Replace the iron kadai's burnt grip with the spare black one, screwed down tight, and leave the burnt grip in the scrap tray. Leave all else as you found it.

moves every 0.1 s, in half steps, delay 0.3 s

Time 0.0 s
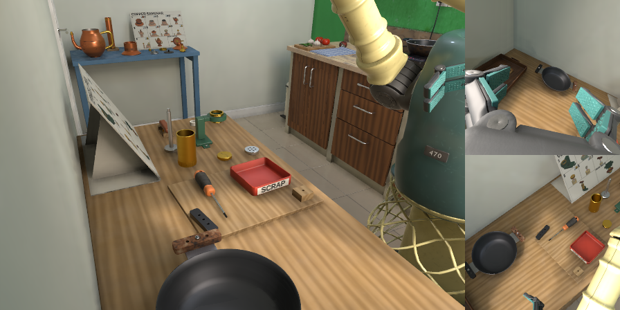C528 R587545370431549447438498579112e550480485

hold
B496500494
B488500479
B477501461
R502496508 B470501448
B468502445
B471501450
B479501466
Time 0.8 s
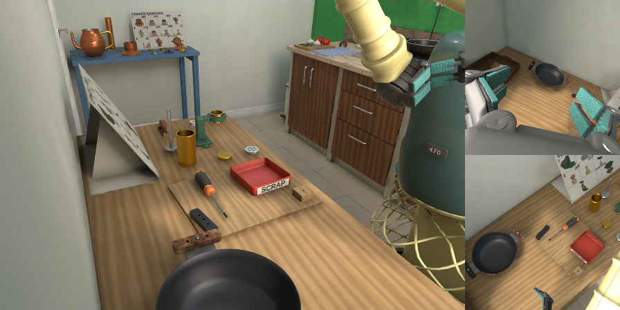C528 R584545381427549453445498584112e555480496

B490500484
R498502494
hold
hold
hold
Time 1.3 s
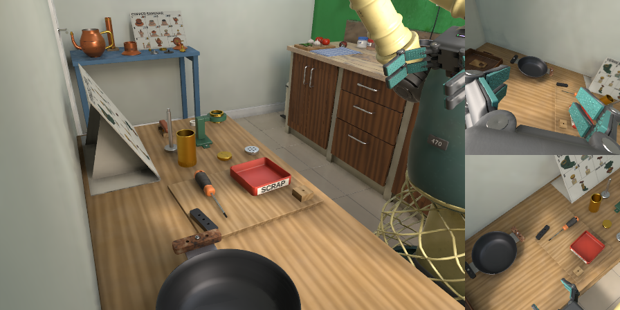C528 R581545400421549462456499590112e569480520

hold
hold
R490504507501504496478
R474512518504512491500
R445526532507522481500
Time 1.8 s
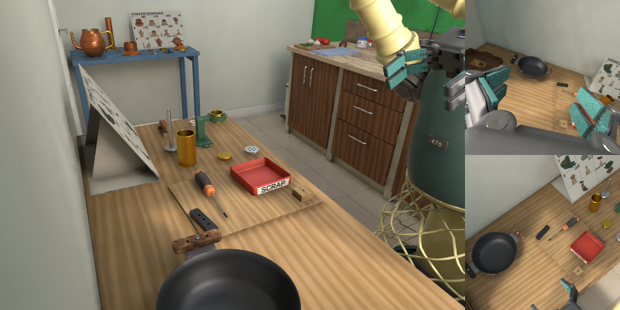C528 R581545399421549462456498590112e569480520

R423536545509532474500
R406544558510540468500
R400548564508544462500
R396550565506544461500e444558545
R394550566503544460500e443562549
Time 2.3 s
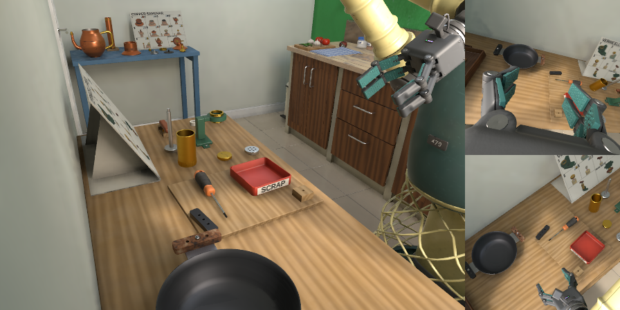C528 R568551407425563480473499596090e564484524

R396550565499546461500e448564552
R397550562497546461500e453564555
R397550562493544462500e456568558
R395548563490544463500e460570563
R397548562486544465500
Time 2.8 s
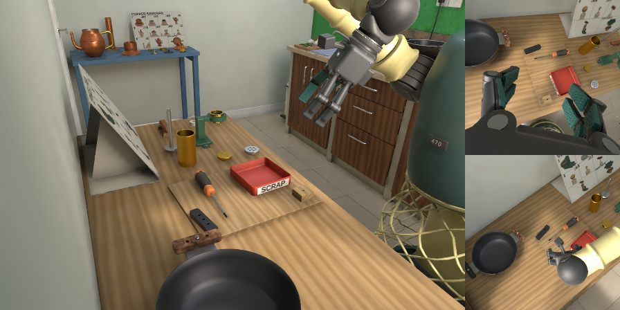C528 R540564425451587507515500599090e550499537

R397550562484544465500
R397550561480544466500
R396550559476544467500
R398550558473546470500e480578570
R401554555471544473500e484580569
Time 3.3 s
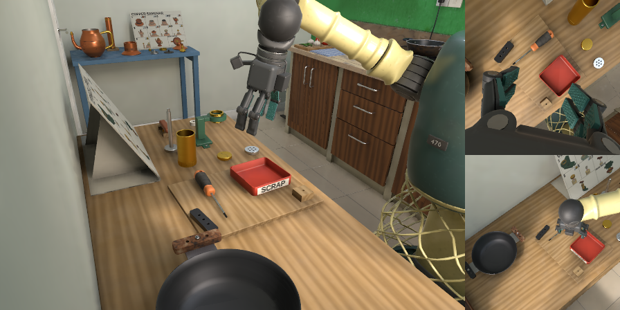C528 R515576440484598510550499587090e540518554

R416560547473540477500
R435562535474536482500
R459566518477532486500
R477570507478526490500
R491560498484518494500
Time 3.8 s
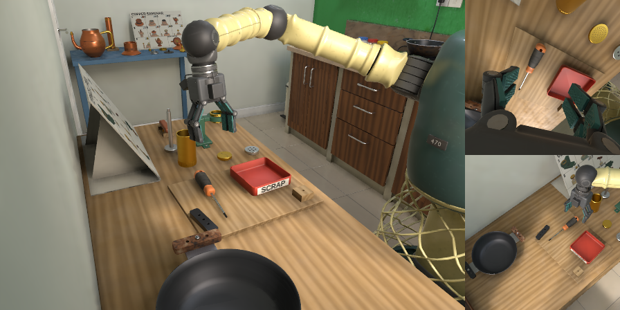C528 R486592456513598483582499557090e535538571

R500542494491512496500
R504520493
hold
hold
hold
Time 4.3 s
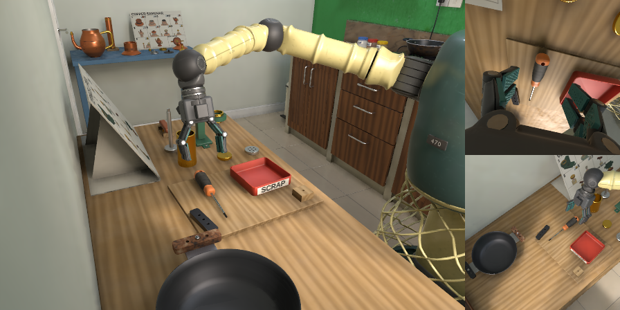C528 R482607458516593466591499541090e535549580

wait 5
R502498499
hold
hold
R502500499
hold
R501502498498500501460
R497512490498500501460
R495524483500500500460
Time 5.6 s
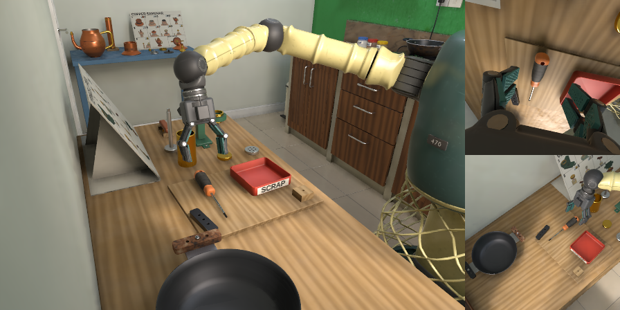C528 R482607458516593466591500541090e535550580

R495536476500502500475
R497540476e488524480
R501540481e492520488
R504538484e492518488
R507532488
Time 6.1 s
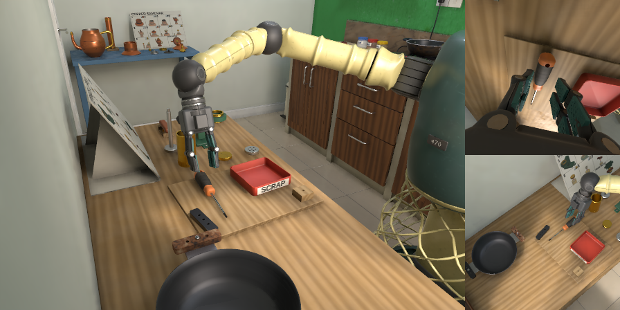C528 R481613454515593465591500540043e534552577

R507526490
R503514495
R501504498
hold
R502498499501500502460
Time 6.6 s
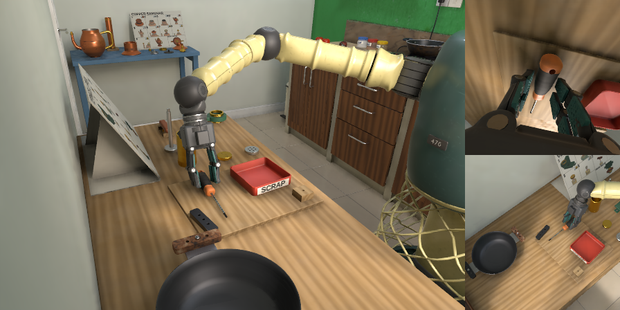C528 R482622450515593465592500540043e532556575

R500498500500500500460
R500498500500500500460
R499500498500500500467
hold
hold
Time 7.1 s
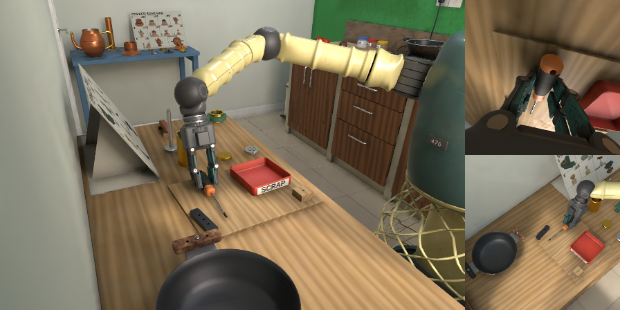C528 R482622450515593465592500540033e532556574

R502500499
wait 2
R497480497502496501500
R491458492505490503500
R484430486507482504500
R480416481512476505500
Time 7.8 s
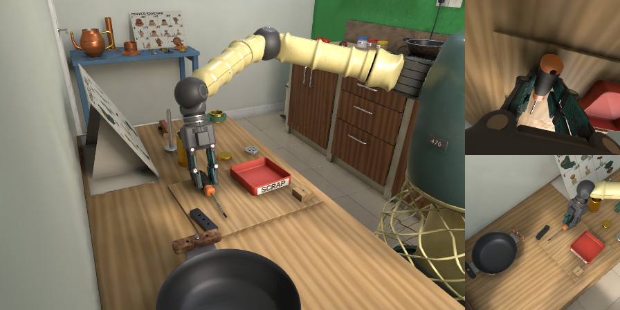C528 R482622450515593465592501540033e532556574

R480414472517462510500
R485424463521450515500
R494438456521444521500
R503452453519444524500
R515460450517444524500e504466432
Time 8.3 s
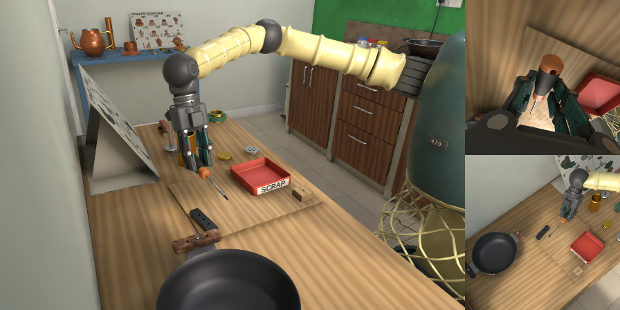C528 R478607447516595474584500554033e531547563

R525464447515442525500
R535466448512442528500
R542464451508444529500
R553466454504444528500
R561468458502442529500
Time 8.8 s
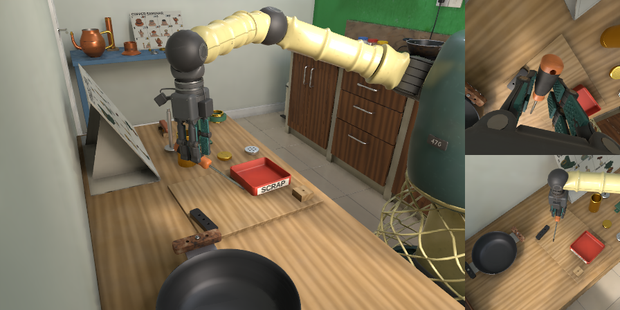C528 R479592434502600499541501591033e531536543

R569470464499442527500
R574470469495444526500e508484529
R578472476493444525500
R583474485491442526500
R588476494486442525500
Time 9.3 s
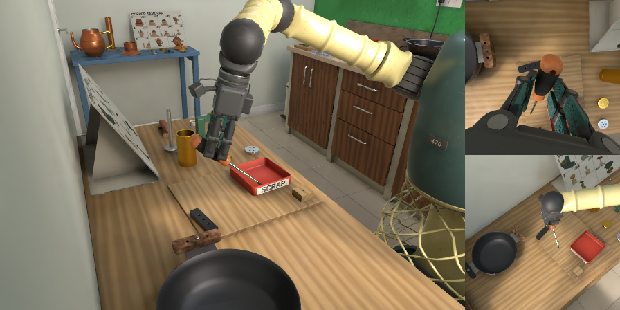C528 R494584422474597497489500599033e534526541

R589478500483444521500
R586480511481444520500
R584484518480442518500
R584484526477442515500e506548602
R580488533475442513500e508564610
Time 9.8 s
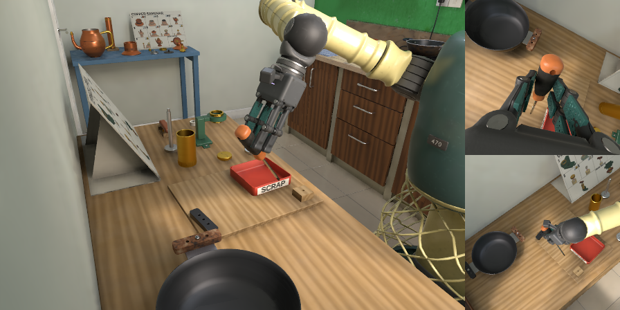C528 R514578418460587473444500583033e537524556

R572492540474442510500e514572615
R567494545473442506500e520578615
R561502547472442504500
R553512549473444501500
R542520546475448499500
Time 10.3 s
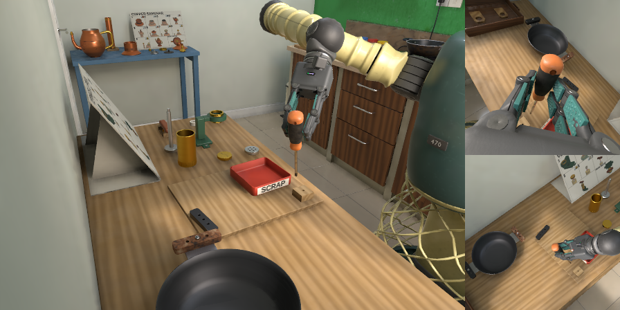C528 R538573425472570434408499539033e540536582

R533524543476452496500
R525526537478460496500
R517524531482468495500
R510518520488478495500
R502510508
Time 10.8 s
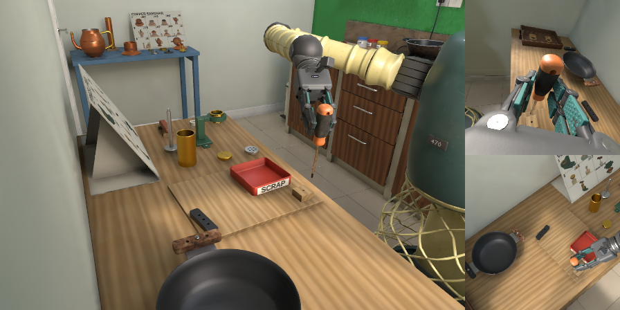C528 R552576438508551414400499491033e547558607

R500504500499496498500
hold
hold
hold
hold
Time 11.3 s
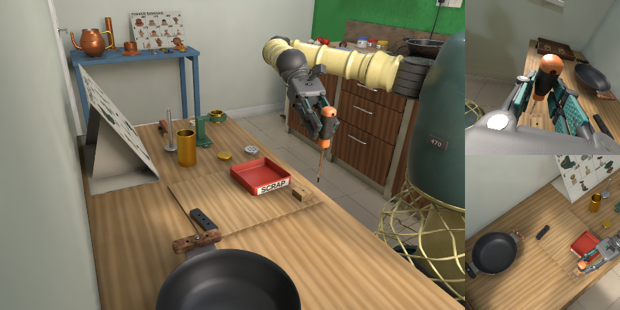C528 R555580442523543413403500474033e549569612

hold
R482504503
R464512506
R459520508
R466522505
R482514503
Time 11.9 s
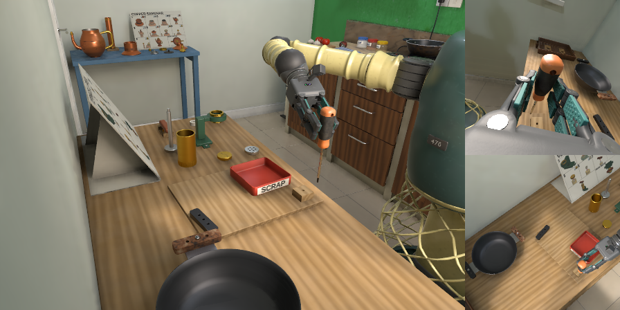C528 R554580442523543413403500474033e549570612

hold
hold
hold
hold
R500502500
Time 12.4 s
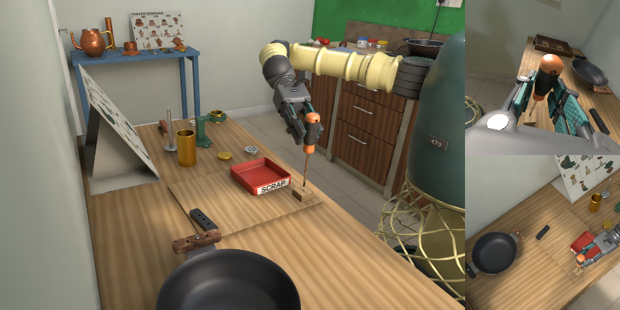C528 R546584444523543413403500474033e550573613

R500504500
R502506499
R502508499
R502510499
R500510500
R500510500
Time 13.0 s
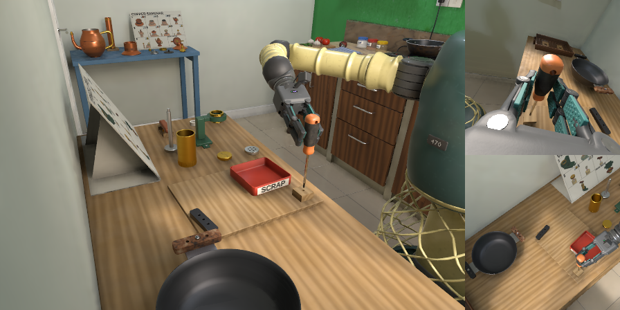C528 R546586444523543413403500474033e550573613

R500508500
R501508498
R501510498
R502510499e499510498
R502510499
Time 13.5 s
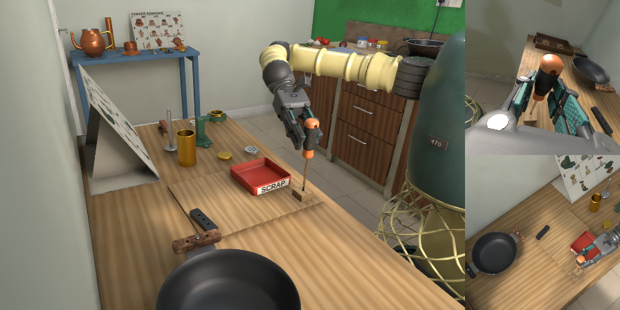C528 R546588444523543413403500474033e550574613

R502510499
R500510500
R502510499
R502510499
R502508499
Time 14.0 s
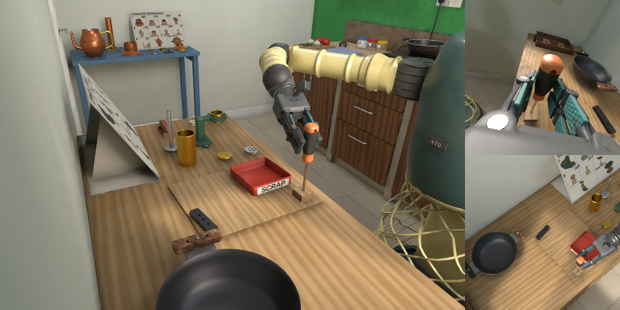C528 R546591444523543413403500475033e550576613

R499506498501500498500
R499506498
R502500499502500499500
hold
hold
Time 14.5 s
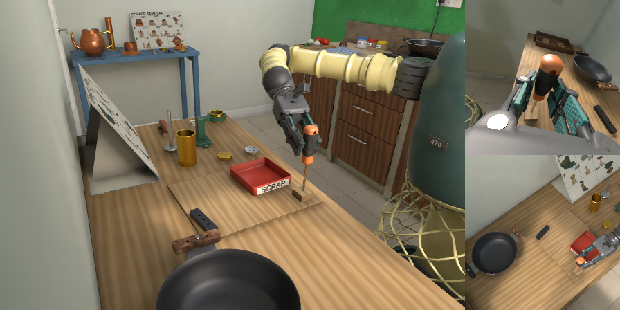C528 R546592444523542412403500475033e550576613

hold
hold
hold
R502500499501500498517
hold
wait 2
